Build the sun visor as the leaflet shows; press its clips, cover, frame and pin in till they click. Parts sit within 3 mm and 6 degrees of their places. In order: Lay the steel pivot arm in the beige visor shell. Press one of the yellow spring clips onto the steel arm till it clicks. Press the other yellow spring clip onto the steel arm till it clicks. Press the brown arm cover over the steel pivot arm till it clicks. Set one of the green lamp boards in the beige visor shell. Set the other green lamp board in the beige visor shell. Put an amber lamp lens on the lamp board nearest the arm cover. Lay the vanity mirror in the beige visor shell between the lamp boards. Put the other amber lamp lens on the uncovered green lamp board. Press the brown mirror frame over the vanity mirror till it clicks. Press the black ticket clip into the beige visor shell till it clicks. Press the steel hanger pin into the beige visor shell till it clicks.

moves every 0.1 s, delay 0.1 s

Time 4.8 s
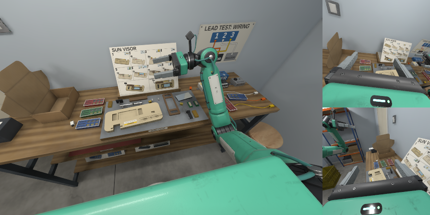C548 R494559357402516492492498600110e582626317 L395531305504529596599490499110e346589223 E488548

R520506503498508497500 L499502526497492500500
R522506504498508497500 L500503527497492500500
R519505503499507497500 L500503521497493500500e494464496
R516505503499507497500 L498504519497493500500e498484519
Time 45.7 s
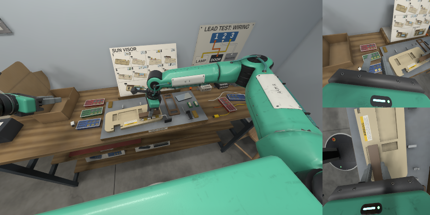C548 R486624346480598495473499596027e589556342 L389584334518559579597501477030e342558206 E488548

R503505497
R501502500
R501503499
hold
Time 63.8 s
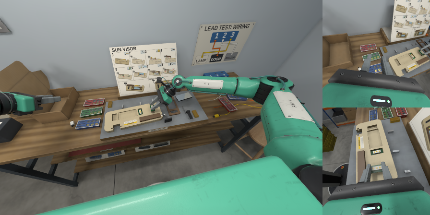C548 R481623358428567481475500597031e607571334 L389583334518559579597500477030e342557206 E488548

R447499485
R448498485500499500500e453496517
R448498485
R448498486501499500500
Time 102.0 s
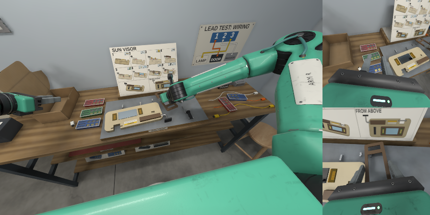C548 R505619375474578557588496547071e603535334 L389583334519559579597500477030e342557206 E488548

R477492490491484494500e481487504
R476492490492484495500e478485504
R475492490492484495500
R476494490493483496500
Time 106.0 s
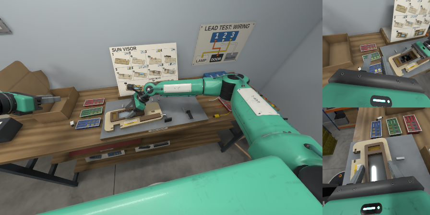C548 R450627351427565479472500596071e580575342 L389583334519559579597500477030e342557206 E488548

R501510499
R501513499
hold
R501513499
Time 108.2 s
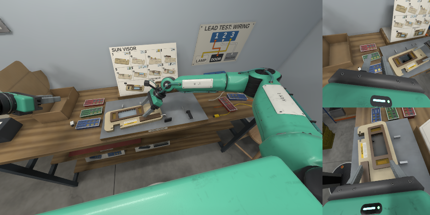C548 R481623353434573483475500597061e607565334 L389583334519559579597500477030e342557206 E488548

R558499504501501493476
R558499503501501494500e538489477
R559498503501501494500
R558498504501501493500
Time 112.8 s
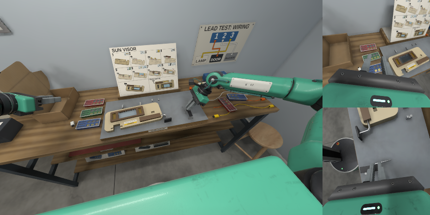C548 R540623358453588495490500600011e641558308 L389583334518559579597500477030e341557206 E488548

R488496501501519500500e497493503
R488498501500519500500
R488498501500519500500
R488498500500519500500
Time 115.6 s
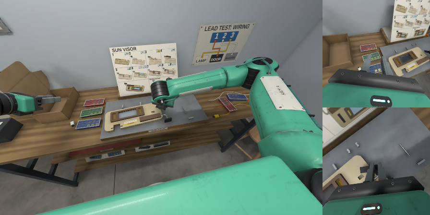C548 R507622360515588545595500468011e589558342 L389584334518559579597500477030e342558206 E488548

R491498498501519500500
R490499498501519500500
R490499497500519500500e474498505
R490499497500519500500e473488504 Le500501502
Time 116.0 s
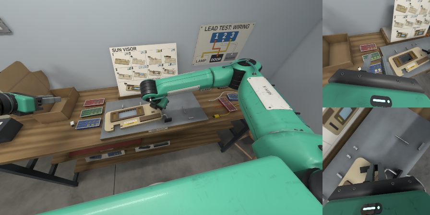C548 R502622359527588539582500443011e578559344 L389583334518559579597500477030e342558206 E488548

R490499497500519500500e473485503
R490499497500519500500e474485501
R491499497500519500500e475485501 Le500501502
R490499498500519500500e476487500
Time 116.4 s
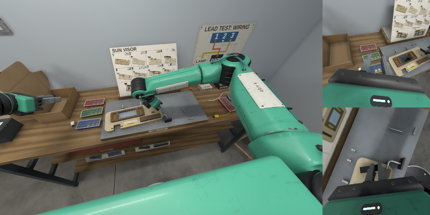C548 R498620358537588530562500422011e567552345 L389582334518559579597500477030e342557206 E488548

R490497498500519500500e477491500
R490501496500518500500e478493499
R491500497501516501500e480490498
R493500498501513501500e485494498
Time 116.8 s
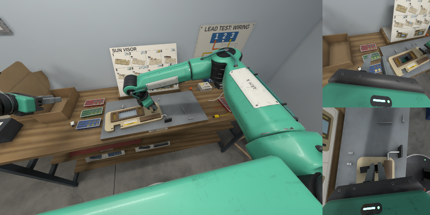C548 R493622357544588518538500408011e558548344 L389584334518559579597500477030e342558206 E488548

R496500498500508500500e491503500
R499503498e494505500
R502504499500501500500
R502504499
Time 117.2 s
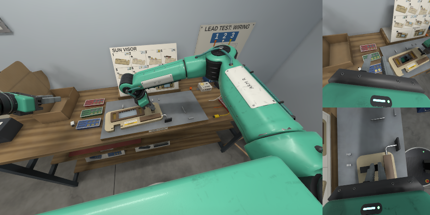C548 R491622357546588514529500404011e555548344 L389583334519559579597500477030e342558206 E488548

R501501500
hold
R501500499
hold
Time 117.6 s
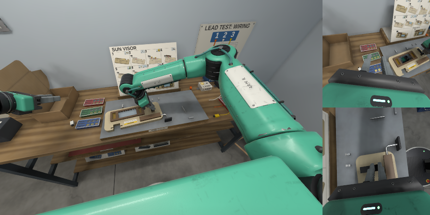C548 R491623357546588513528500404011e555548344 L389582334519559579597500477030e342557206 E488548

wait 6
R502499500
hold
R502499499
hold
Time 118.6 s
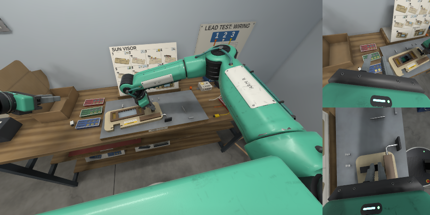C548 R491623357546588513529500404011e556548344 L389582334519559579597500477030e342557206 E488548

hold
R502501499500501501500
R502502498499501501500
R502503498
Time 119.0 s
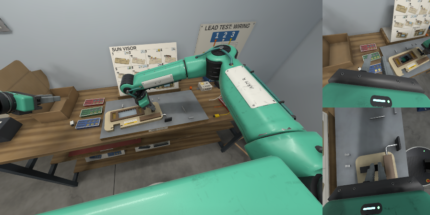C548 R492623356545588513528500404011e556549344 L389582334519559579597500477030e342557206 E488548

R501504499
R501505499
R501504499
R501504499
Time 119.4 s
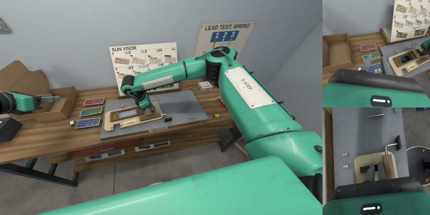C548 R492625356545588512528499404011e556550344 L389582334519559579597500477030e342557206 E488548

R502506499
R501506499
R501507499
R501511499500500501500
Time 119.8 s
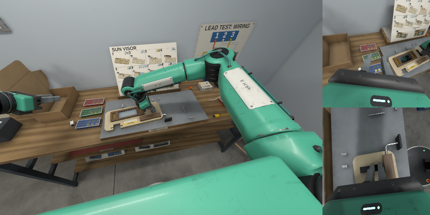C548 R491627357545588513528500404011e555551345 L389582335518559579597500477030e342557207 E488548

R502514499
R502514500
hold
hold
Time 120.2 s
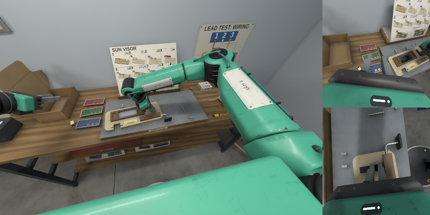C548 R491627357545588513528500404011e555552345 L389583335518559579597500477030e342557208 E488548

R502506500
R502500500499500501511
R502499500
hold
hold
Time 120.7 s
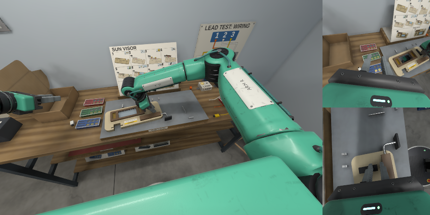C548 R492627357545588513527500404021e556551344 L389582335519559579597500477030e342557206 E488548

R502499498
R501495498
R502490499
R504486500501497500500
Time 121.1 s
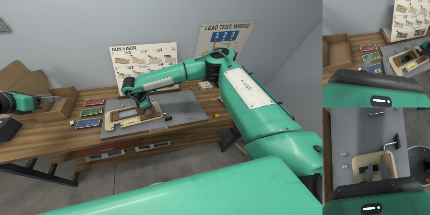C548 R492626356545589512528500404022e556550344 L389582334519559579597500477030e342557206 E488548

R508487500501493499500
R515491501502488499500
R521495501503485498500
R523498502504482498500
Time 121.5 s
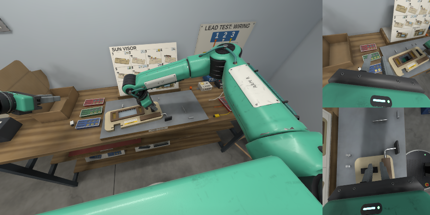C548 R496622357544588520540501408022e562546344 L389582334519559579597500477030e342557206 E488548

R523499502504481498500
R522499501504481498500
R522499501504481498500
R522499501504481498500
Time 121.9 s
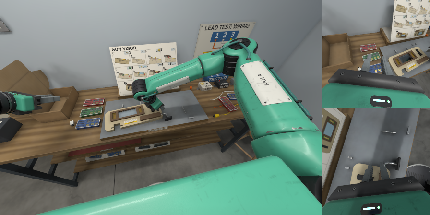C548 R505621358538584537564505423022e572542343 L389582334519559579597500477030e342557206 E488548

R522499501504482498500
R522499501504481498500e527491495
R522499501504481498500e526489493
R522499501504481498500
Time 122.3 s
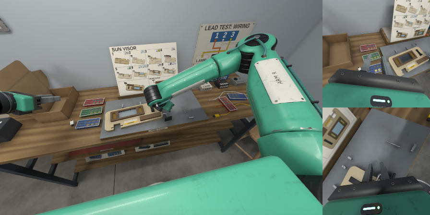C548 R513622359530581550581507441022e581540341 L389583334519559579597500477030e342557206 E488548

R522499500504482498500
R521499500504482498500
R521499500503481498500
R521499500503481498500
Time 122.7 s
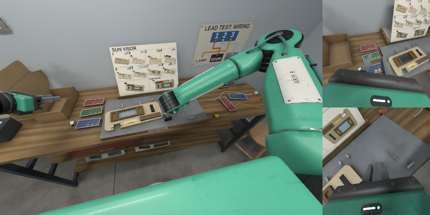C548 R523621359515576563595506470022e598536336 L389583334519559579597500477030e342557206 E488548

R521499500504481498500e542505483
R521500499504481498500e548517479
R521500499504481499500e554526473
R521499499504481499500e555529467
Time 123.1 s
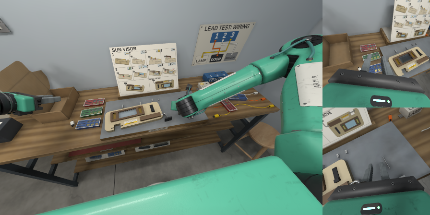C548 R532622359498573569600504499022e619542327 L389583334519559579597500477030e342557206 E488548

R520499499504483498500e551528465
R516503499503486498500e539522470
R512505500502490499500e524515478
R506505500502494500500e512509488
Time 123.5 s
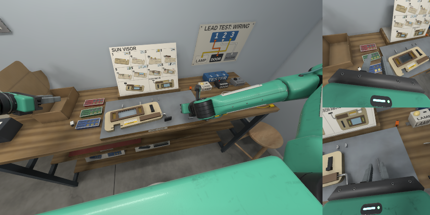C548 R539622360484569570598501522022e635552314 L389583335518559579597500477030e341557206 E488548

R502505499501498500500e504510496
R500504499e502511499
R500503499e501508500
R501502499e500505500
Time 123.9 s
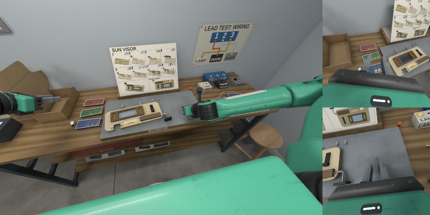C548 R540625359482569570597500525022e637556313 L389583335518559579597500477030e341558206 E488548

hold
hold
hold
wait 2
R498505507500500501500
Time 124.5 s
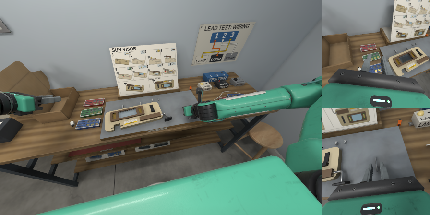C548 R540625359482569570597500525022e637556312 L389583335518559579597500477030e341557206 E488548

R495510515
R495514514
R497515508
R500511503
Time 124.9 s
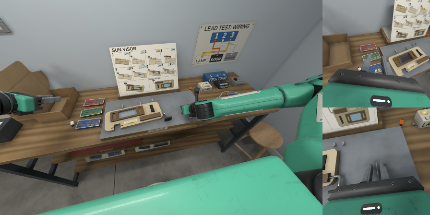C548 R538630365481569570597501525022e634559315 L389583335518559579597500477030e342557206 E488548

R501505500
hold
R500500499
R500499499500500501478
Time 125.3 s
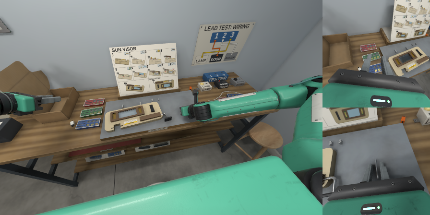C548 R538632365481569570597501525022e634560316 L389583335518559579597500477030e341557206 E488548

hold
hold
hold
hold
R501495500e498495502
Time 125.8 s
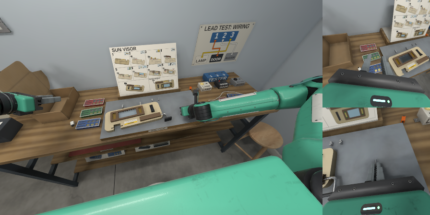C548 R538632365481569570597502525004e634560316 L389583335518559579597500477030e341557206 E488548

R501490499
R500487499
R500486499
R497484498499499499500
